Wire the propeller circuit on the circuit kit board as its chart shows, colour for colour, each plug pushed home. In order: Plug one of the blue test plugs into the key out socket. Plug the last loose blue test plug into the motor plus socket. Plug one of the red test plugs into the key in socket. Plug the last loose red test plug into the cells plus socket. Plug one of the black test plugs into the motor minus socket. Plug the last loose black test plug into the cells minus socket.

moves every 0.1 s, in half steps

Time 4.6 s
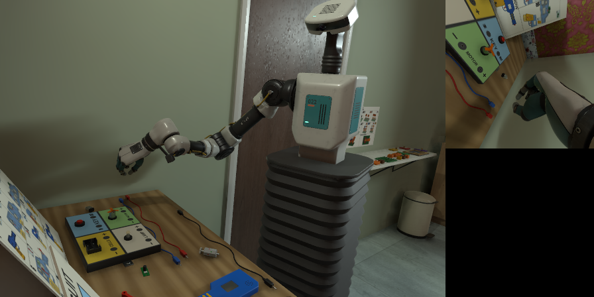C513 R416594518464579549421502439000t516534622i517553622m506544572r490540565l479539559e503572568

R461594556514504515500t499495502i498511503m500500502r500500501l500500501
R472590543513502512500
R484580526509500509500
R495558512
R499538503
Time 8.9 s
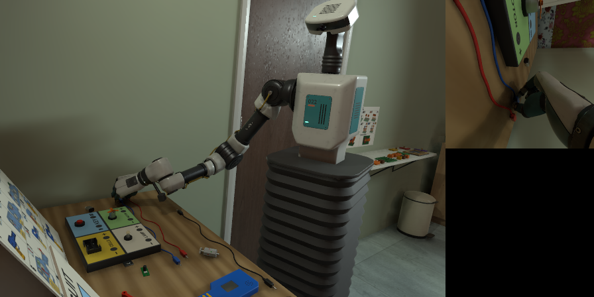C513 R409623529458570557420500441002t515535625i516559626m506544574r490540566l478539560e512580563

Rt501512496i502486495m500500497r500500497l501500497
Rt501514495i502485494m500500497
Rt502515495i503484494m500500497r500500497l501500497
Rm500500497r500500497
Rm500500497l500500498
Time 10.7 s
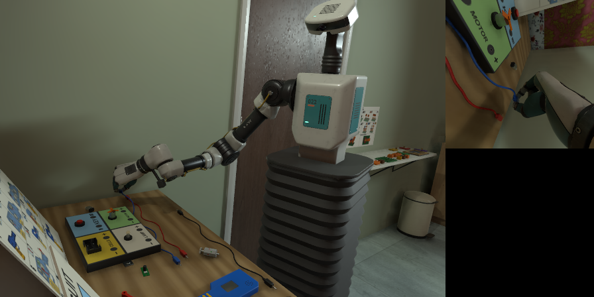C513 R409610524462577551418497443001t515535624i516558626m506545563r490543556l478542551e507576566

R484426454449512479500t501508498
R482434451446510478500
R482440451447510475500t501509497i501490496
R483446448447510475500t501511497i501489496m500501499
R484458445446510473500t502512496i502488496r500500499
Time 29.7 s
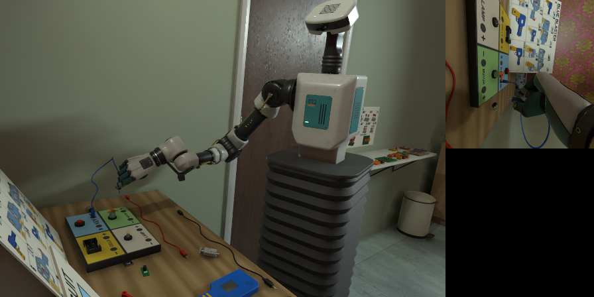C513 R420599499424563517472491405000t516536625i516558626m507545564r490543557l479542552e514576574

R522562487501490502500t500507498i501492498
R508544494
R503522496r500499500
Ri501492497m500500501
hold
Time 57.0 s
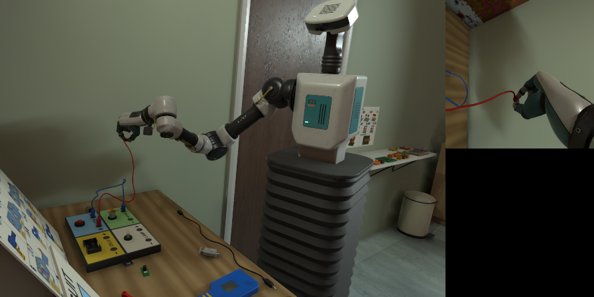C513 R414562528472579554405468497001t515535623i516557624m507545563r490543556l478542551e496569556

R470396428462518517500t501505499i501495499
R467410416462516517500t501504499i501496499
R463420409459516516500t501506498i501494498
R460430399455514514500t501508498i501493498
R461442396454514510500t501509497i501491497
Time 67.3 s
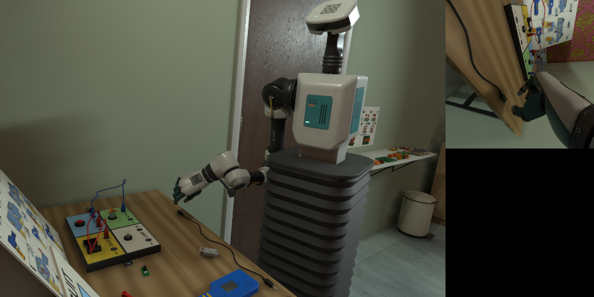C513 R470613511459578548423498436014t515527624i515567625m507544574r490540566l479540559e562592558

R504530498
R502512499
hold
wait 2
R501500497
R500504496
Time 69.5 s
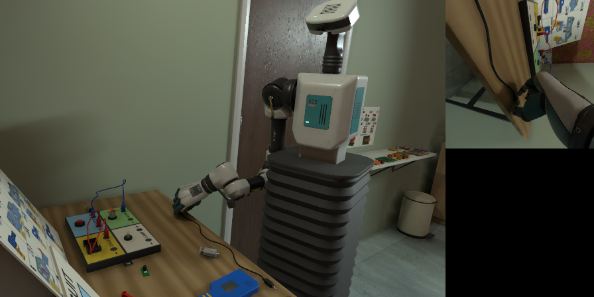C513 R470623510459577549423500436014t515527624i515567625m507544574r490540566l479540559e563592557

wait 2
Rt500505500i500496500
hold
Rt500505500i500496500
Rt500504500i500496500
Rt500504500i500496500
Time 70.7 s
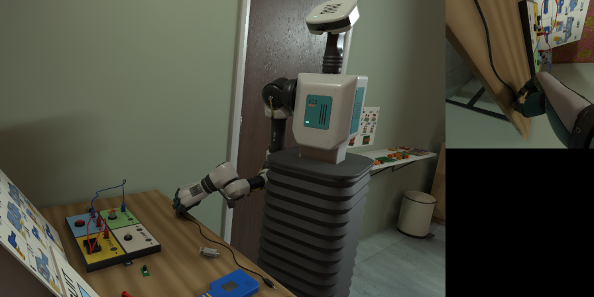C513 R470623510459577549423500436002t515535625i516559626m507544574r490540566l479540559e563592557

Rt501513495i502488495
Rt501513496i502486495m500500497r500500497l500500497
Rm500500497r500500497
Rm500500497l501500498
Rm500500497r500500497l501501498
Rm500500497l500501498
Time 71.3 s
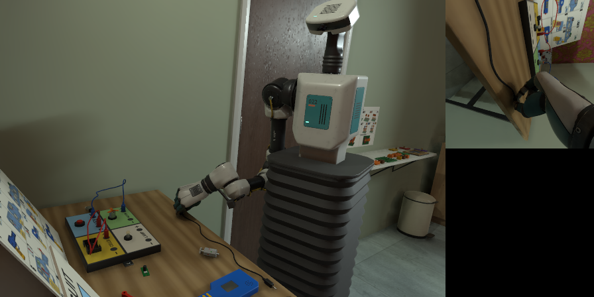C513 R470623510459577549423500436000t515537624i516558625m507544568r491540560l479540555e563592557

Rt502512496m500500497r499500497l500500498
Rm500500497r499501497l500500498
hold
Rm500500497l500501498
hold
R501498497m500501498r500502499l500501499
R502486499
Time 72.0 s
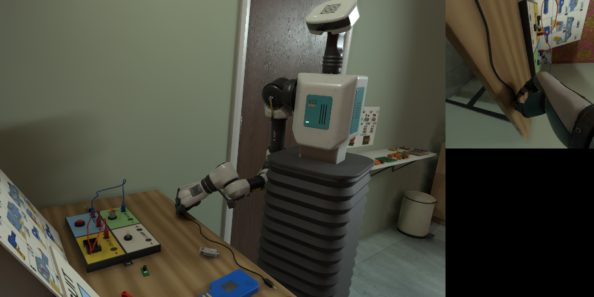C513 R470623510459577549423500436000t515537624i516558625m507544563r490541557l478541551e563592557

R500470500
R496442502499502503500t501508497i501491497
R494418505498504505500t501504498i501495498m500500501
R488398515496512513500r500500501l500500501
R481388525494520523500t501505499m500499502
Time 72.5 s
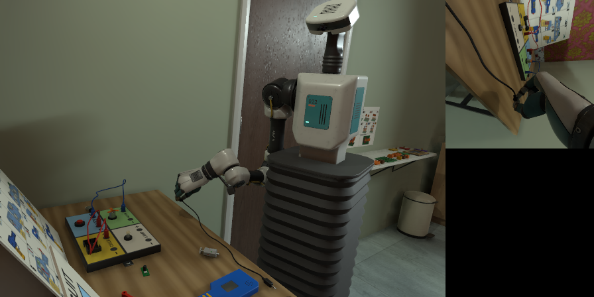C513 R469610511458577549422497438001t515535624i516558625m507545563r490543556l478542551e560592557

R477384534490528534500t501506499
R475388539489532541500t501508498i501493498
R473396540489532546500t501510497i501492497m500500499
R472402539490534547500t501511497i501490497r500500499l501500499
R474404533490536547500t501512496i502489496
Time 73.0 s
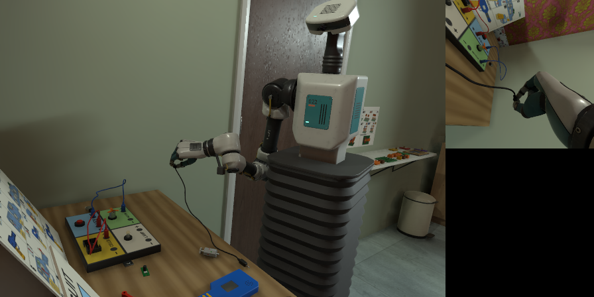C513 R461580522447565554416461464000t515536624i516558625m507544564r490543557l478542552e550592561

R475404526489538546500t501513496i502487496
R471402517485536546500
R467400510480532544500
R459394503471526541500t502511496i502489496m500501499
R453394495463518539500t502506498i501494498r499501499
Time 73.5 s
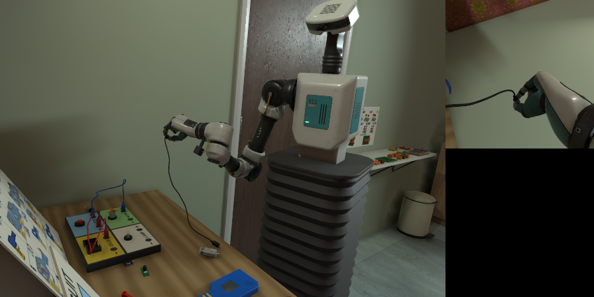C513 R453557527442554561429429495000t515536624i516558625m507544563r490542556l479542551e530590555

R444414472457510535500t502505498i501495498m500500501r499500500
R440444447453502531500r500500501l500500501
R447492430450498525500t501506498
R463536427450496521500t501508498i501493498
R476562429451496518500t501509497i501492497
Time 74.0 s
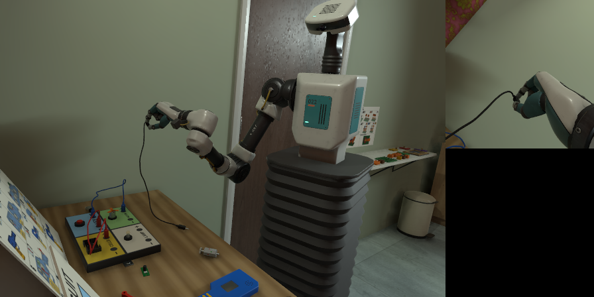C513 R438546513429560538451420535001t515535624i516558625m507545564r490543557l478542552e519587537

R483570435452496515500t501511497i501490497m499500499r500500499l500500499
R485576438447498511500t502512496i502489496
R485580438443498506500t502510497i502490497r500501499
R486584442441498503500t501505499i501494499
R491586446442498500500m500500501l501500501
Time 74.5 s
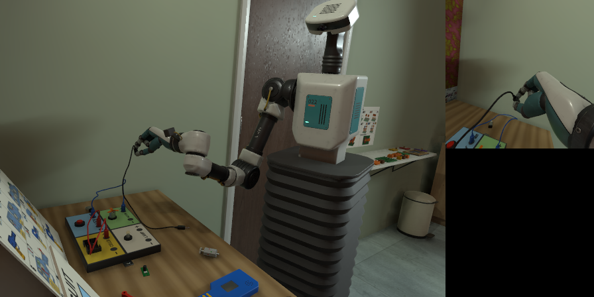C513 R433567495424565507456441568001t515536624i516558625m506545563r490543556l478542551e527589527

R496592457440500497500i500495498r500500501
R500596464439504495500t501507498i501494498
R502602472440506492500t501509497i501492497
R503606479444508490500t501510497i501491497m500500499r499500499l500500499
R504600487457508490500t501511496i501489496
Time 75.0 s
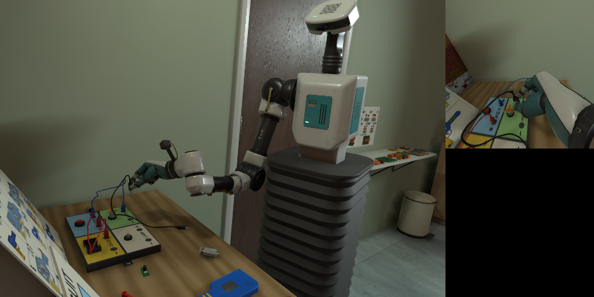C513 R432594485428565475457486589001t515536624i516558625m506545564r490543557l478542552e532590527

R504586491474506493500t502512496i502488496
R504562496487502497500t502513496
R504542498t502511497i502489496
R502518499t501509498i501491497
Rt501505498i501495498
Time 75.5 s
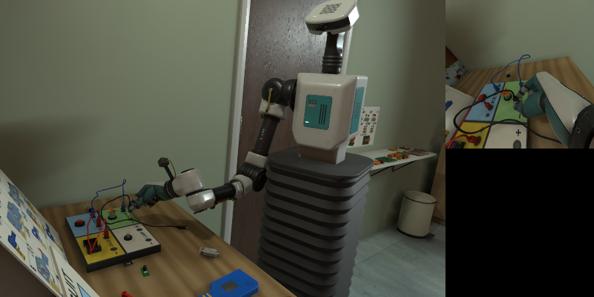C513 R433609483429563469459499591001t515536624i516558625m506545563r489543556l478542551e535591529

Rt501505498m500500501r500500501l500500501
hold
Rm500500502l501499501
hold
hold
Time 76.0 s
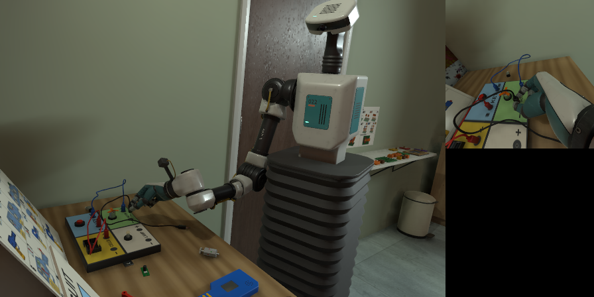C513 R433609483429563469459499591001t515535624i516559625m506545565r490543557l478541552e534591529

hold
hold
R503500501
R503504501499500503500
R505506502
R505506502500500504500
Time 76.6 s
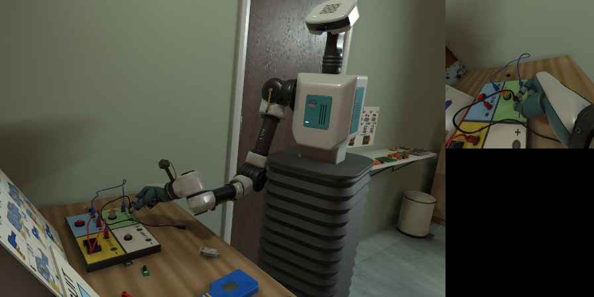C513 R433610483428563469459499591001t515535624i516559625m506545565r490543557l478541552e535591529

R504504500
R503504501
R502504499
R503504501
R502502499
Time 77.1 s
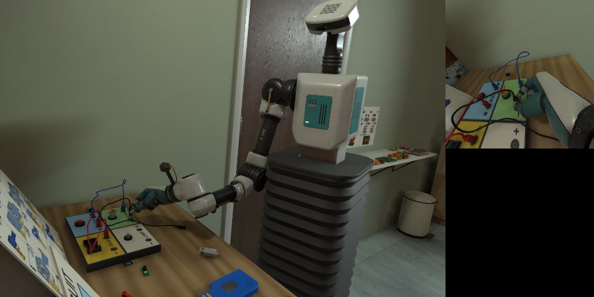C513 R433612484428562469459498591001t515535624i516559625m506545565r490543557l478541552e535591529

R503504501
R502504499
R503504501
hold
Rt500506499r500499501l500500501
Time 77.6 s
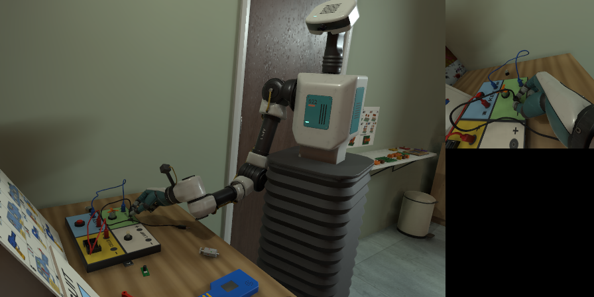C513 R433613484428561469459498591001t516536624i516558625m506545565r490543557l478541552e536591530

R502500499t500507498i500493498l500501500
Rt500509497i501491497m500500499r500500499
Rt500510497i501490497l500501499
Rt501511496i502488496m500500498
Rt501518494i503482493m500500499
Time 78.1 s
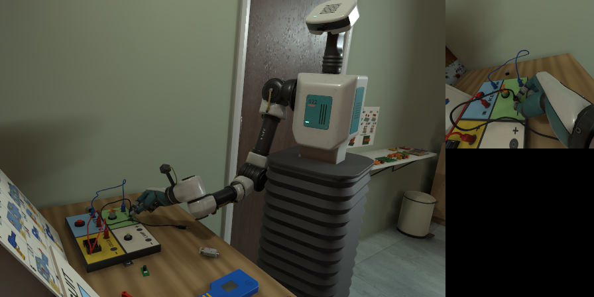C513 R433614484428561469459498591000t516536624i516558625m506545563r490542557l478542552e536591529

R500502500498500501500t502524490i504476489
R499504498
R500506500t502524490i504476489r500501499
R502506499
R502508499l501500499
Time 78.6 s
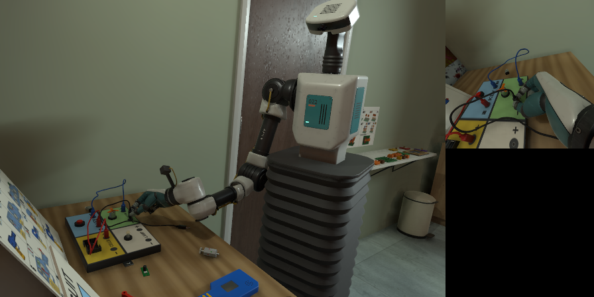C513 R433615483427561468459498591000t516537624i517558625m506545563r490543556l478542551e536591530

R502512499
R502516499
R502518499
R501520497
R501518497
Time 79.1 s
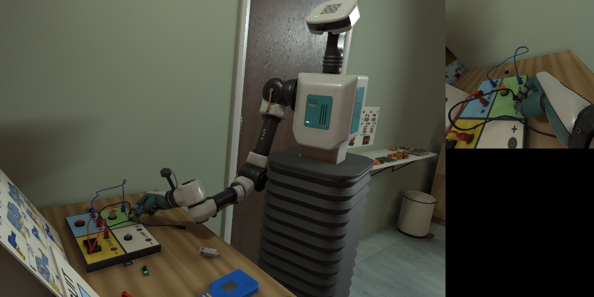C513 R433616483427560468459498591000t517537624i517558625m506545563r490543556l478542551e536591530

R500522500
R499524498
R499498498500500500500
R499492498501500497500
hold
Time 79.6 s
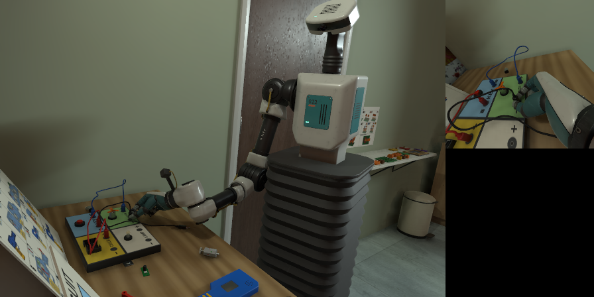C513 R433617483427561468459498591000t517537624i516558625m506545563r490543556l478542551e536591530

R501496497500500500500
hold
hold
R502494499t500519492i504480491
R502492499t500507498i501492498
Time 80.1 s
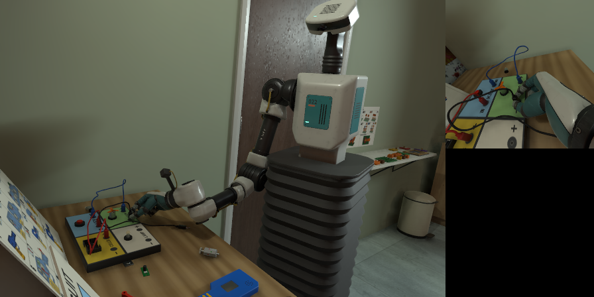C513 R433617483427561468459499591000t517537624i524557625m506545563r490543556l478542551e536591530

Rt500499500i496501500
R500490500t501497500i492504500
R508486503t502495500i499504499
R516472505t500491500i498507499m500499504r500499502l500499501
R528448511t499493500i498505500r500498506l501498505
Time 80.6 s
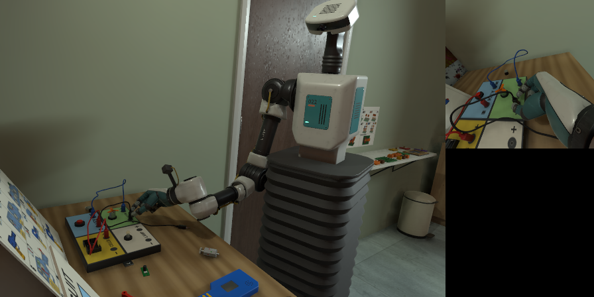C513 R434614484427561468459498591008t517531624i517563625m506544564r490543556l478542551e537592530

R530428512501498497500m500500506r500498504l500498504
R525430510504484494500t499499500m500500505r500497504l500500504
R514440506508466489500m500500503r500498504l500499504
R507454505511452486500m500500502l501499504
R504462503512446483500m500500502
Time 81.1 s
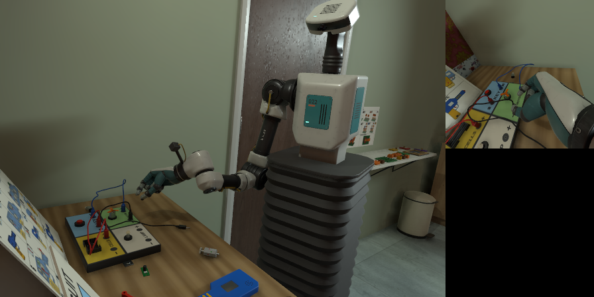C513 R440598486443569455437498578013t516527624i515567625m506543571r490539564l479539559e538593539

R504470498512444485500r500501502
R504470496515444486500m500500502l500500501
R507474492515444486500m500500502
R508478489516444487500m500500502
R510482488516444487500
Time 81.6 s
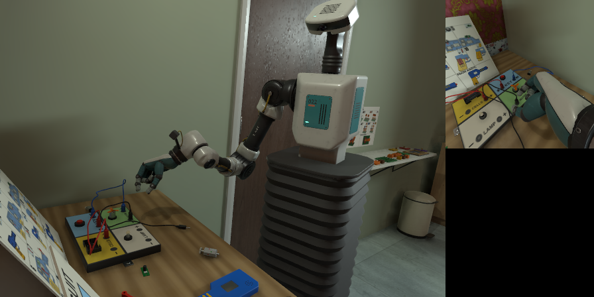C513 R442593484474579445409500542013t516527624i515567625m507543574r490540566l478539560e525588556

R512484485516444487500
R514486484513444487500
R515490481512444485500
R516492478512444483500
R515492477512444483500
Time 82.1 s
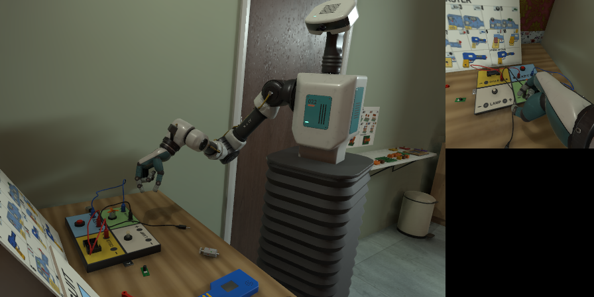C513 R447591480515587454401511489013t515527624i515567625m507543574r490540566l478539560e509576569

R516492478510442484500
R516494483506442486500
R519494488503444487500
R520494495498444487500
R522494500494444487500
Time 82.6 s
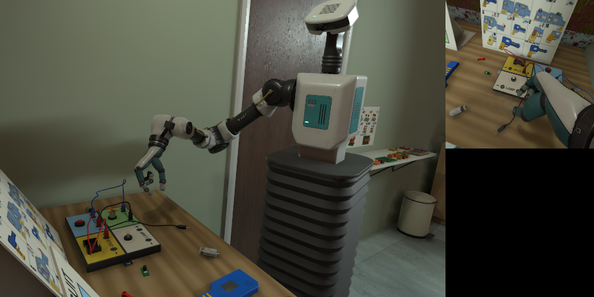C513 R453590478544585473421522442013t515527624i515567625m507543574r490540566l478539560e497565570

R526496503489448488500
R531500495489462492500
R534504487493478495500
R526504489
hold
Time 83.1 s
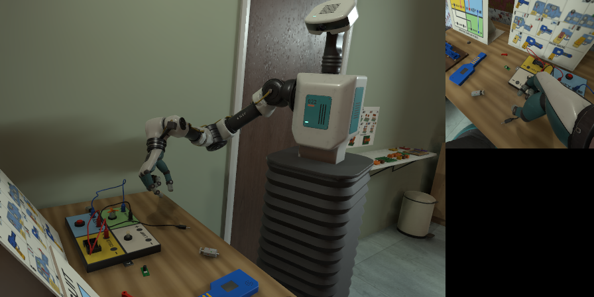C513 R460591477555581480439522424013t515527624i515567625m507543574r490540566l478539560e495563570

hold
hold
R513498507
R526504512498496501500
R533520508497480499500
R532536502496464496500
